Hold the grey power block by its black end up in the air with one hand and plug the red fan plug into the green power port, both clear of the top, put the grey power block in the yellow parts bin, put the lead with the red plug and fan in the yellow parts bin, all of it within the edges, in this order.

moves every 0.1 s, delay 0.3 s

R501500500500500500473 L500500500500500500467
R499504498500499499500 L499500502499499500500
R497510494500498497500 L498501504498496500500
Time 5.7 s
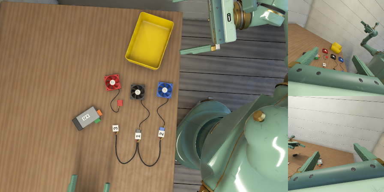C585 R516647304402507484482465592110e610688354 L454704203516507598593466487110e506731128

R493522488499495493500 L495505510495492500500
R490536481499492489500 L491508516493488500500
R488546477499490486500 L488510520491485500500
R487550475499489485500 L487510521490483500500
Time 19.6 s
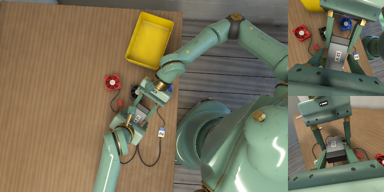C585 R492734253448546428419500558052e579725332 L489737250525591534581500442075e466681160

L498491496
L496483493
L495478492
L496481493
L497487495
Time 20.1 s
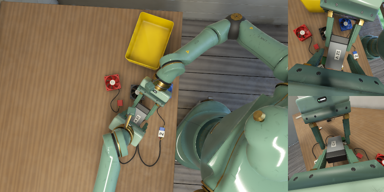C585 R492734253448546428419500558052e579725332 L488734249525591534581500442075e466680158

L499493497
hold
hold
hold
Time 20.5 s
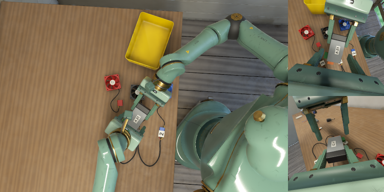C585 R492734253448546428419500558052e579725332 L487728247524591534581500442075e467678155

R503499504 L499501501499498500460
R507499509501501500500 L497502503497496501460
R514498518502503500500 L495503506494491502472
R519497526503504499500 L492504508492488504500
R523497531503505499500 L490506509490485504500
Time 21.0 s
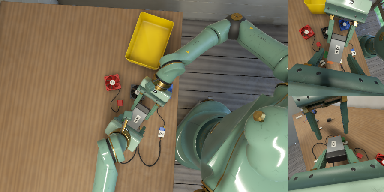C585 R492733254448546428419500558052e581725333 L486728247524591534582499443045e467678156

R524496533503505499500 L490508511489484504500
R524496535503506499500 L488509513489484504500
R524496535503506499500 L488510514490484504500e496489533
R523498532504505499500 L487511514490484503500e497492533
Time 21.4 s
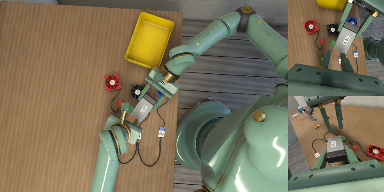C585 R500733265444549433423498563052e593722340 L483730250514596526591497459032e465675166

R521497529504504499500 L486512515490484503500e498494534
R516497522502503499500 L486513516490484502500e499497535
R511498514501502500500 L487515516491485502500e500501535
R505499506 L489519513493488502500
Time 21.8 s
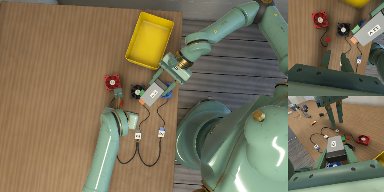C585 R510731279440554441428495569052e607718346 L477735256505599513598497482032e463672180

L493523509495492502500
L496520504498496501500
L499515501
L500507500
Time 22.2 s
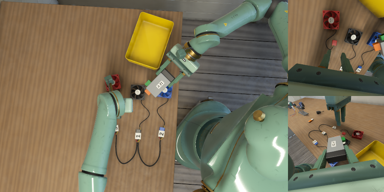C585 R514731284438555443430494571052e611716348 L472742263501600501600499501032e463674192

hold
hold
hold
hold
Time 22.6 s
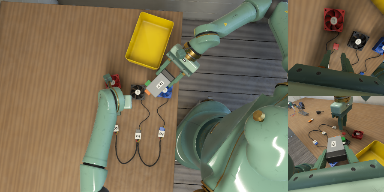C585 R514731284438555443430494571052e611716348 L472748263501600500600499504032e463676193

hold
R501500500
L501499499
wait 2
R500499500 L500499500
hold
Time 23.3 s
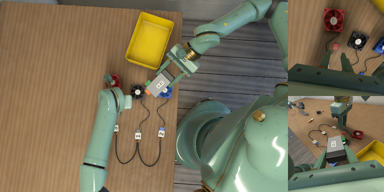C585 R514731284438555443430494571052e611716348 L472748263500600500600500503032e463676193

L500502499
L500507499
L500514499500499500500
L500519499
L500522499
L499522499500500501500
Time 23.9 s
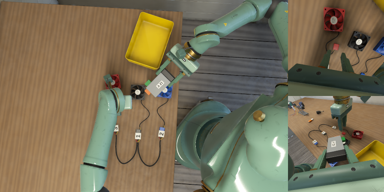C585 R514731284438555443430494571052e611716348 L472751263500600500600500504032e463678193

L499517499
L500510500
L501504500
hold
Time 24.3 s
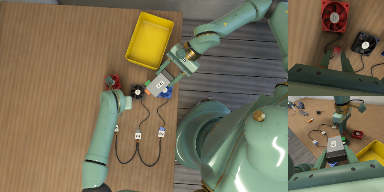C585 R514731284438555443430494571052e611716348 L471759263500600500600500504032e463682194

hold
L500500499500500500468
hold
hold
L501501500
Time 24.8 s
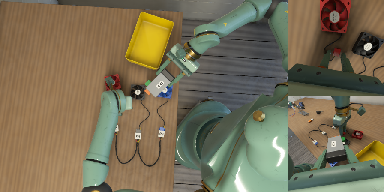C585 R514731284438555443430494571052e611716348 L471761263500600500600500504032e463683194

hold
hold
R499499495500500499500 L501496501500502500500
R496500489 L501492501501506500500
R492501480501500497500 L502485502502511501500
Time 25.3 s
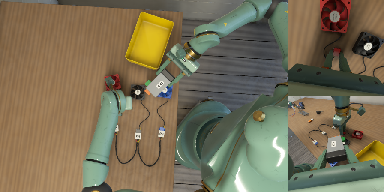C585 R514731284438555443430494571052e611716348 L471761263500600500600500504019e463683194

R489502473502500496500 L503481502503515502500
R488501469502499496500 L503481502504518502500
R488501469502499496500 L503483502504519502500
R491501477501500497500 L503487503504519502500
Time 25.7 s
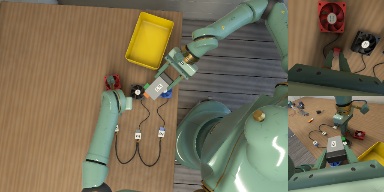C585 R511732279440557444429496571052e602717346 L472756264499600502600501493019e463680193

R494501485501500498500 L504491503504520502500
R498500493 L504494503504520502500
L504494503504519501500
L503495503504519501500
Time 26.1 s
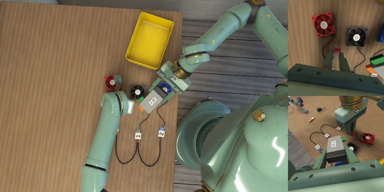C585 R506733268444562445429498570052e591717342 L473750265497600508594506466019e463677190

L504495503505520502500
L504495503505520502500
L504495503504519502500
L504495503504519502500
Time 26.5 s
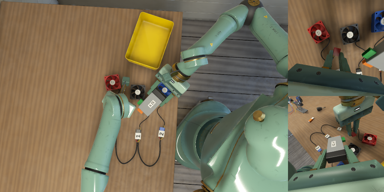C585 R506733267444562445429498570052e590717342 L474748266498599515581510442019e463676188

L504495504504519502500
L504495503504520502500
L504495504504520502500
L504496504504519502500
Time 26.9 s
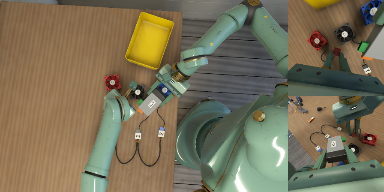C585 R506733267444562445429498570052e590717342 L476746267500598521561516422019e463676186

L503496504505519502500
L503497504505519502500
L504496505504520502500
L504496506504520502500
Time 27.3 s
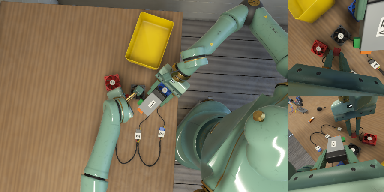C585 R506733267444562445429498570052e590717342 L477745269504596526536523410019e463676185

L504496506504519502500
L504497506504519502500
L503497505504519502500
L503497505504520502500e500499502
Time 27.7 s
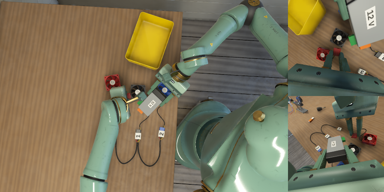C585 R506733267444562445429498570052e590717342 L479743272510595530508529405019e462677184

L504496505504520502500e500499502
L504496504504520502500e500500502
L505496502504519502500e500501502
L505497500504519502500e500501500
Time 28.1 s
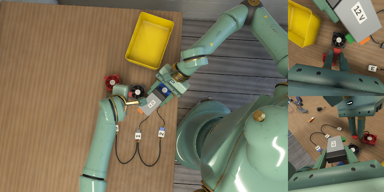C585 R506733267444562445429498570052e590717342 L480742274516594532481534408019e462677186

L506497498504519502500e500501499
L507497496504519501500e500500498
L507497494504518501500e500500497
L505498495503513501500e500500497
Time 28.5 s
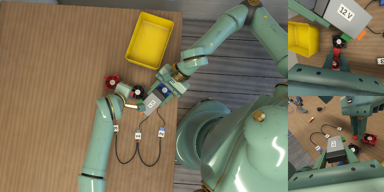C585 R506733267444562445429498570052e590717342 L482741275522592532455538419019e462677186

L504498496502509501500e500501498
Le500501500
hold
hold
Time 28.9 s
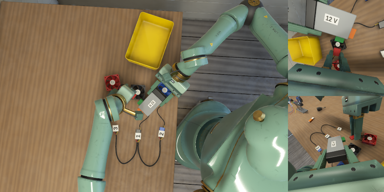C585 R506733267444562445429498570052e590717342 L484740273528591531438541433019e462677184

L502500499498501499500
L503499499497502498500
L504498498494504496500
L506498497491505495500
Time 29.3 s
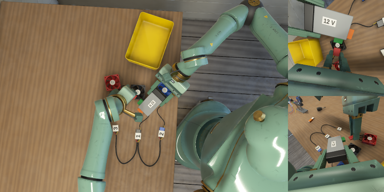C585 R506733267444562445429498570052e591717342 L484740272528591530436541435019e462677185

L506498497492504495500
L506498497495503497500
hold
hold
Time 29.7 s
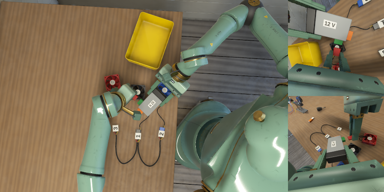C585 R506733267444562445429498570052e591717342 L486740272535592519435539434019e463676190

hold
L501500499
L502500498
L503499497
L503499497
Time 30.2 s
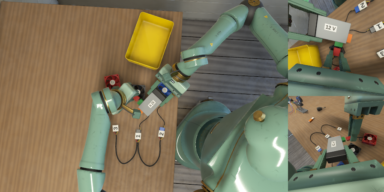C585 R506733267444562445429498570052e591717342 L487740271537592516434538435019e463676190

L503499497500499500500
L503500496
L504500495500499500500
L505500494499499499500
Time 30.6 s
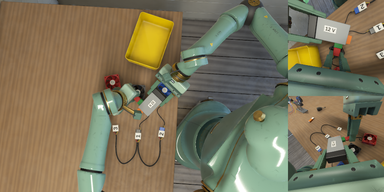C585 R506733267444562445429498570052e591717342 L488740270537592516435538435019e463676189

L505500493499498499500
L506500493498498499500
L505501494498499499500
L505501495
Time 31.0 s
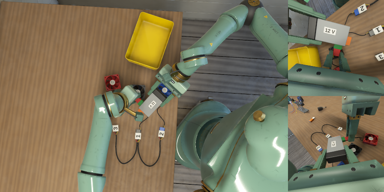C585 R507733266446562443427499569052e590717342 L489740268537591517436538433019e463676187

L504501496499500499500
L504500496499500499500
hold
hold
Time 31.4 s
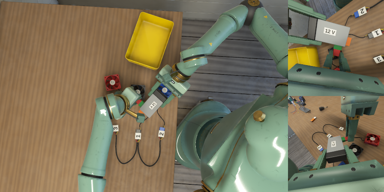C585 R507733265447562442427500568052e590717342 L490740267536592517438538431019e463676186

L502500499499502499512
L501499501499502499525
L497496504499500499500
L495492505498496498540
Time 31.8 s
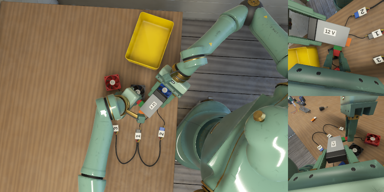C585 R507733265447562442427500568052e590717342 L490740267536591518438538431022e463676186

R500500500499499501500 L494489503497490495540
R500500500499498501500 L495488499496485493526
R500500500499498501500 L498492495496483493500
R500499500500498502500 L501495494496482493500
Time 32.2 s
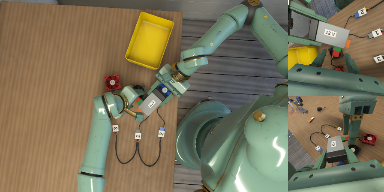C585 R506733267444562445429498570052e591717342 L489738268538591517441538429084e463676187

R500500500500498502500 L503498493496482493500
L504499493496482492500
R501500500499498501500 L505500492496482492500
R500500500499498502500 L505500492496481493500
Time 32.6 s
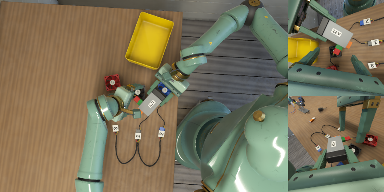C585 R506733267445560443426497568052e591718342 L488735267543588522465538415101e462677182

R500501500499498502500 L505500492496481493500
R500501500499498502500 L504499493496482493500
R500500500500497502500 L504500493497482493500e502502483
R500500500500497502500 L504500494497482493500e502500484
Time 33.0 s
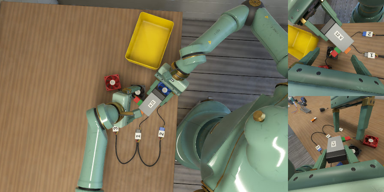C585 R506734267445559440425497566052e592719342 L490735264545585528493535407101e463679175

R500500500499498502500 L504500494497481493500
R500501501499498502500 L503501495497481493500
R501500500499498501500 L503502496497482493500
R501501500500498501500 L503502496497482493500
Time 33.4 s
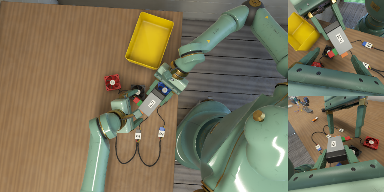C585 R506734267446557438422495563052e593720342 L491735261545582536522529407101e463680168

R500501500500498502500 L503502496498481493500
R500501500499497502500 L502502496498481493500
L502502496498481493500
R500500500499498501500 L502502497498482493500
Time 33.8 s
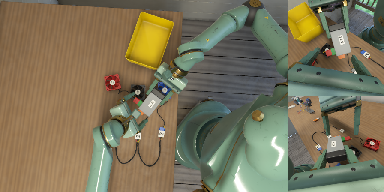C585 R506735267447556436421494561052e593720342 L492736259542579545549522416101e465682162

R500500500500498502500 L503501497498483493500
R500500500500498502500 L503501497498484494500
L501501497499487496500
R501500500499499501500 L501501498500492498500
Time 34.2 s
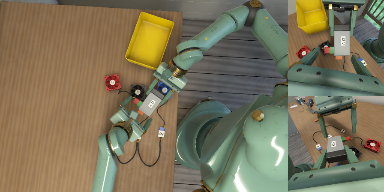C585 R505735267448554434419493558052e594721342 L493737258537576553571514431101e466683157

L501500499500496499500
hold
hold
hold
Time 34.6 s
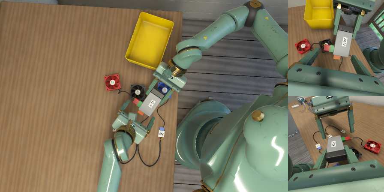C585 R505735267448553433418492557052e594722342 L493737257532575558582508443101e467684154

L501502501499500500493
L503505503499500501500
L504508505499500501500
L504508505e497497509
L503506503499501500500e498498508
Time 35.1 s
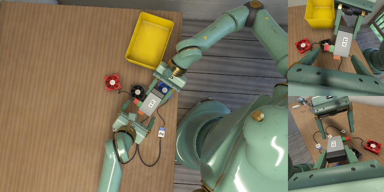C585 R505735267448553433418492557052e594722342 L493738258532576557582508444094e467684155

L502503502
hold
hold
R500499500
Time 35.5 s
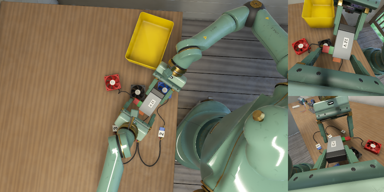C585 R505735267448553432418492557052e595721342 L495741259532577556582508443094e466684158

L501500499500499500460
L501500499500499500460
L501500499500500500460
L500499500500501501460
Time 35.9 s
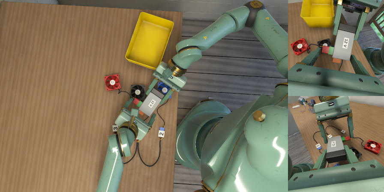C585 R505735267448553433418492557052e594721342 L495741260532577556582508443094e466684158

L500499500500500500460
L500500500500500500460
L500500500500500500460
hold
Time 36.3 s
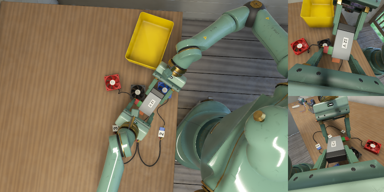C585 R505735268448552433418492557052e595721342 L495741259531577556582508443077e466684158

L500499500
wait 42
L501500499
L503500498
L504500497
L506500496
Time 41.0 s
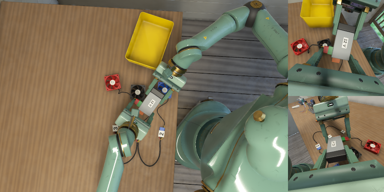C585 R505735268448553433418492557052e595721342 L495741259532577556582508443077e466684158

L507500496
L507500496
L507500497
L506501497
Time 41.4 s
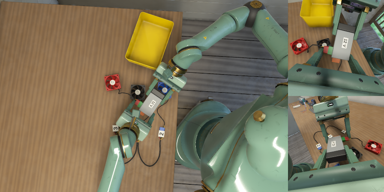C585 R506735267449553432417492555052e594721342 L496742259531577556583508444077e466684157

hold
hold
hold
hold
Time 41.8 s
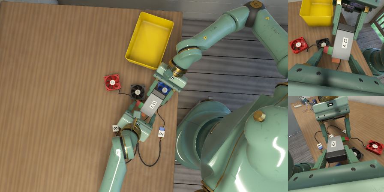C585 R506736266450553431417492555053e594721342 L497742258530576557583508445077e466684157

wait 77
L503500500
L500499501
L498499502
R498499502500501500533 L498499502
hold
hold
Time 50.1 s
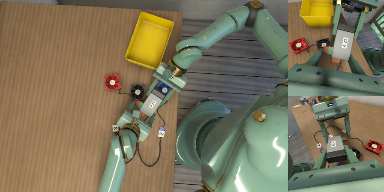C585 R506735267449553432417492556052e594721342 L496742259531577556582508444077e466684158

L500499500
hold
R503497503
R507494508 L500499499
R514489515 L499499497
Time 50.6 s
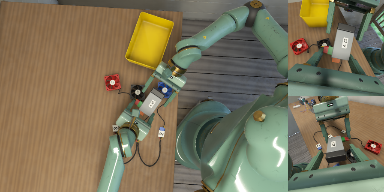C585 R505735267449553432418492556085e594721342 L495742259532577556582508443077e466684158

R521486521 L497498495500499500500
R529487525 L495496501501496500500
R536490526500500500500 L494494511501493500500
R543494526 L498492527501488499500
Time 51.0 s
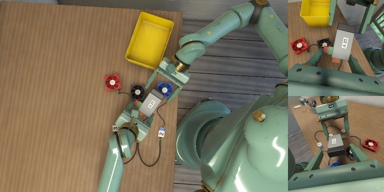C585 R511731273449553432418492556085e601718345 L495742258531577556582508444077e466684157

R546497526 L503489541501484499500
R550499527 L507487550501482500500
R551499527 L507486553502481500500e492492555
R551500526 L507487551502480499500e496493555
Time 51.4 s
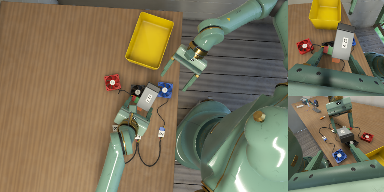C585 R527729284448553433418492557085e621713349 L494739268523576561590507457077e464683165

R550500526 L506487548502480499500
R551500526 L507488543501480499500
R551499526 L507490537500480498500
R549499525 L507493531499481497500
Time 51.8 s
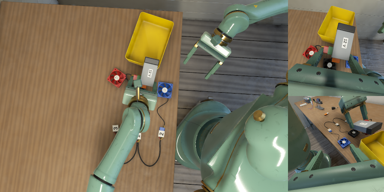C585 R548729295448553433418492557085e648702346 L497734289506575566598506483077e462680188

R545499523 L506495526498481497500
R534500518 L505496520497481497500
R522500511e514482487 L506498514496482496500
R511500506 L505499510495482495500
